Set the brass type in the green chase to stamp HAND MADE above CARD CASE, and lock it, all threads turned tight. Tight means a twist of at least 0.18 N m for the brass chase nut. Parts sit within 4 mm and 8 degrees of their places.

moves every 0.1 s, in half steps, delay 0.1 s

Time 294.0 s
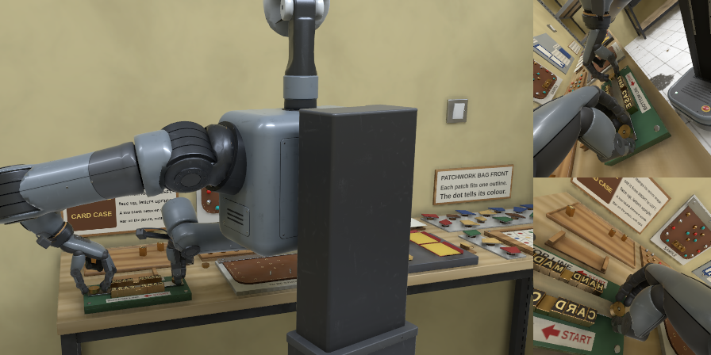C512 R445636584500600505490495599026t514524622i525566624m506567624r486543556e532601587 L398636567504600503409505458029t517477623i525431625m506432624r487458560e396558481

Rt502500501i500502501r500498506 Lr500501505
Rt502501501m500501500r500498508 Lr500501504
Rt502501501r500499506 Lr500501503
Rr500500504
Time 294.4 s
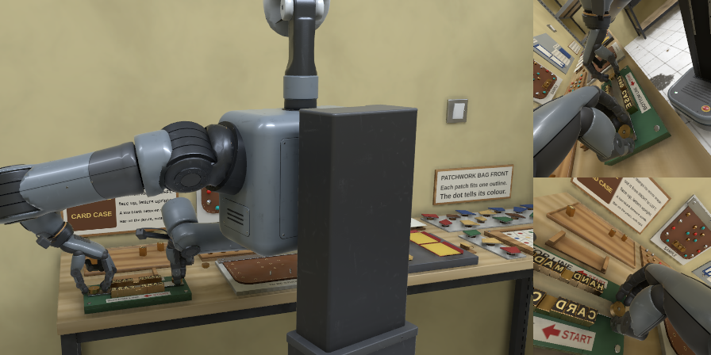C512 R445636584500600505490495599027t516525623i525568625m506568624r487540564e532601587 L398636567504600503409505458028t517476623i526431625m506431624r487459566e396558481

Rr500500503
L500500500500496500500
L501500498500480500500
L501500498500464500500t500498500i500504499m500502500
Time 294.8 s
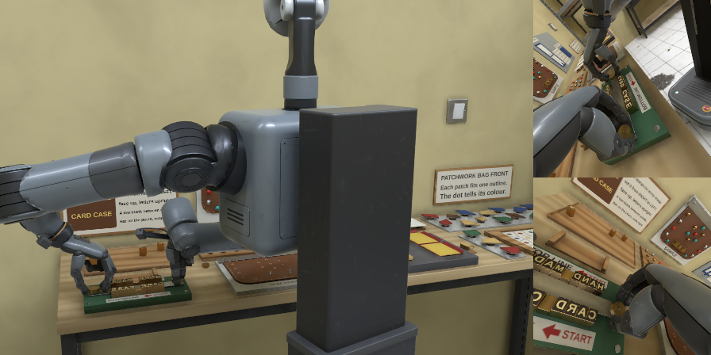C512 R444636584500600505490495599027t517525624i525568625m506568624r487540567e532601587 L398637567504600503412505453028t517475623i526431625m506431624r487460566e396557479

L503498499500460500500t500495500i499506499m500504500
L502498501501462498500e502476471
L501500503501474498500t500501500i500504500m500504500
L501500503500486500500i500503501m500504501
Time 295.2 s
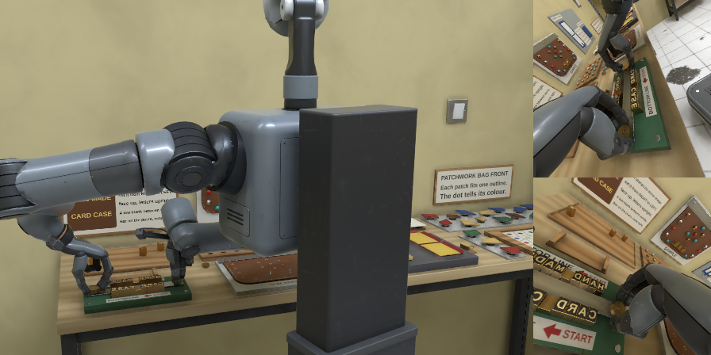C512 R444636584500600505490495599027t517525624i525568625m506568624r487540567e532601587 L398636567504600504428505431022t516474624i525436624m506436624r487460566e396553474

Li500498500m500504500
Lm500505500
Lt500497500i500502500m500501500
Lt501485496i499509498m500505497r500500499
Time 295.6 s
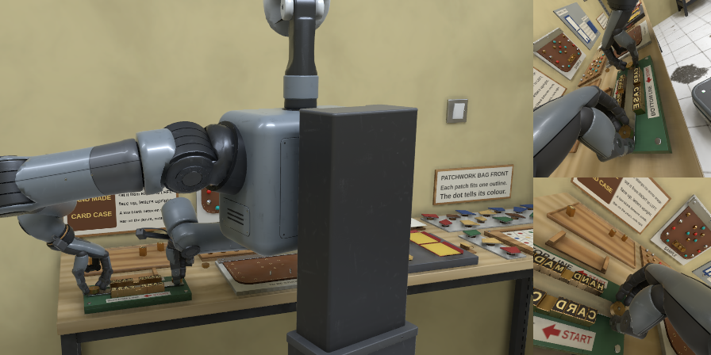C512 R445636584500600505490495599027t517525624i525568625m506568624r487540567e532601587 L398636567503600504429505430022t517476624i525436625m506439625r487460566e396553473

Lt502475492i499514496m500510494r500500497
Lt503473491i499514495m500512494
Lt503476493i499513496r500500497
L502498501500502500500m500511496r500500497
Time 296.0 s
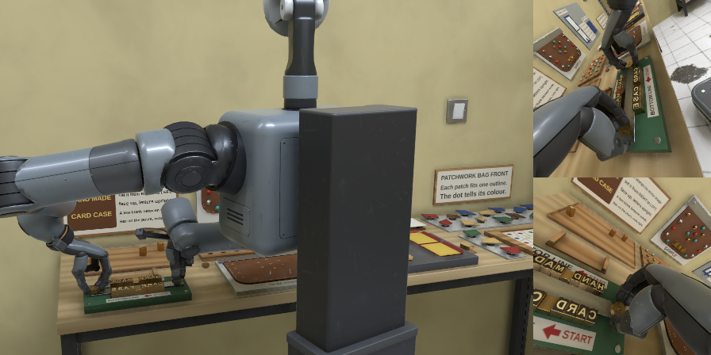C512 R444636584500600505490495599027t517525624i525568625m506568624r487540567e532601587 L397636567503600504429505430017t516473623i525438625m506440624r487460563e396553473

L502498501500512500500m500510496r500500497
L501500498500524500500t503476492r500500497
L501500498500530500500
L501500498500530500500r500499497
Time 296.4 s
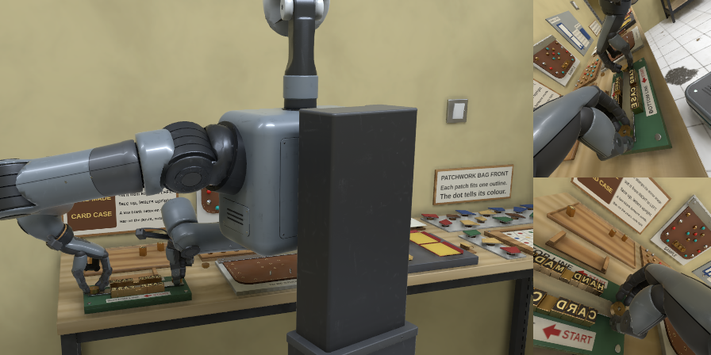C512 R444636584500600505490495599027t517525624i525568625m506568624r487540567e532601587 L397636567504600503420505441017t517473623i525438625m506440624r487460559e396555476

L501500498500530500500
L503500499500528500500
L502498501500518500500t501474490i499515494m500512494r500499499
Lt501471489i499516494m500513494
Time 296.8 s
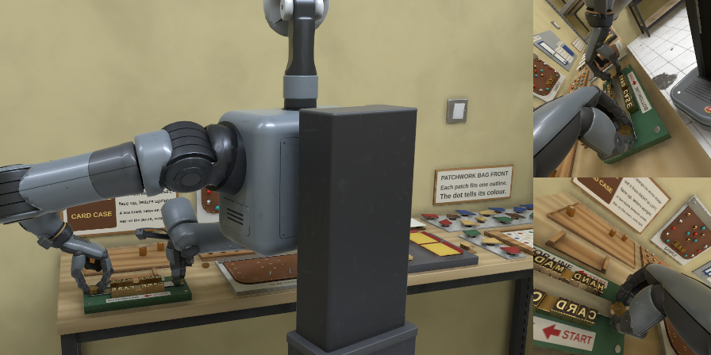C512 R444636584500600505490495599027t517525624i525568625m506568624r487540567e532601587 L397637567505600503410505457016t519472623i525439625m506440624r487459557e396558481

Lt501468487i499518493m500514493r500499499
Lt500468487
L503500499500502500500
L501500498500512500500
L501498498500524500500
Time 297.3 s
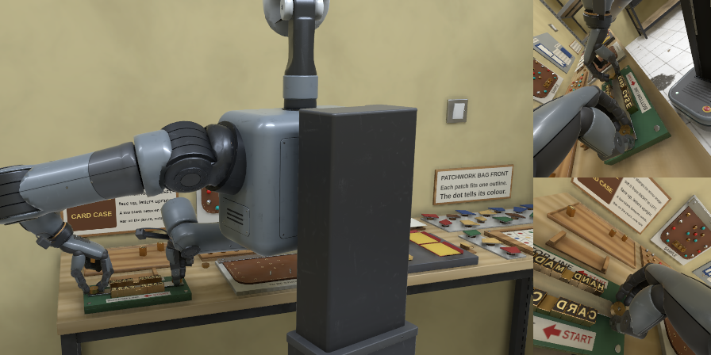C512 R444636584500600505490495599027t517525624i525568625m506568624r487540567e532601587 L397637567505600503409505460016t519472623i525439625m506440624r486458556e396558481

L501498498500530500500
L501500498500530500500
L501500498499520502500
hold
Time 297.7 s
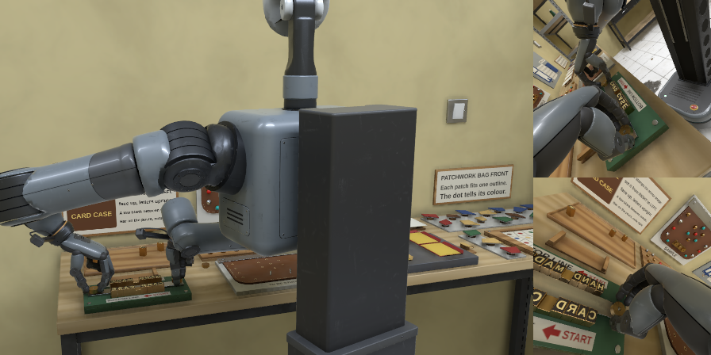C512 R444636584500600505490495599027t517525624i525568625m506568624r487540567e532601587 L397637567505600502403505477016t519472623i525439625m506440624r486458556e396560486

hold
Lt498476491i499514495m500511495
Lt499492498i500505499m500504499
Lt500501500i500499500m500499500
Lt500501500i500499500
Lt500501500i500498500m500498500
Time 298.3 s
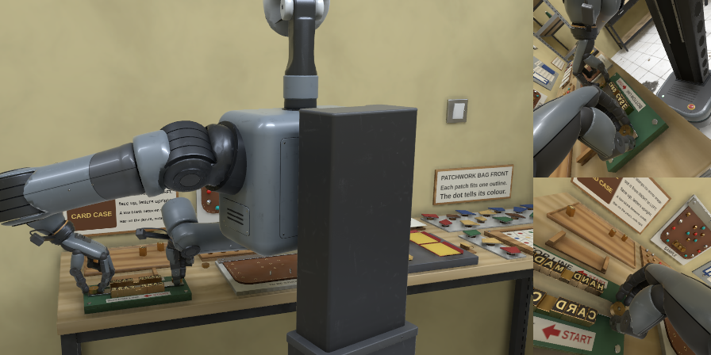C512 R445636584500600505490495599027t517525624i525568625m506568624r487540567e532601587 L398636567505600501403505478020t520474623i525437625m506438624r486458556e396560486

Lt500501500i500498500m500498500
Lt499504500i501495500m500494500r500501502
Lt498503500m500493500r500501505
Lt498501500r500501505
Lt498498500m500498500r500501506
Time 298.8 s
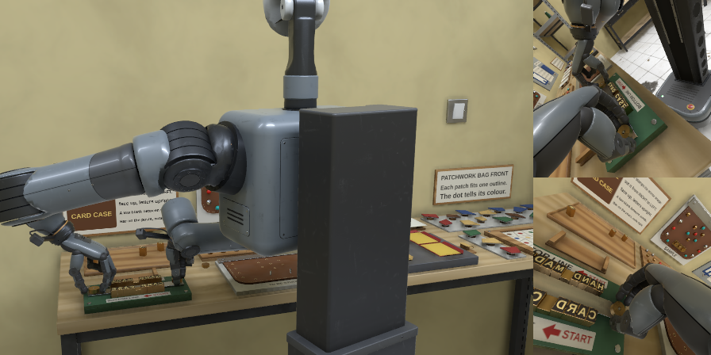C512 R444636584500600505490495599027t517525624i525568625m506568624r487540567e532601587 L397637567505600501403505478029t518477623i525432625m506432625r487459560e396560486

Lt499498500r500501505
Lm500501500r500501504
L502498501
Lr500500501
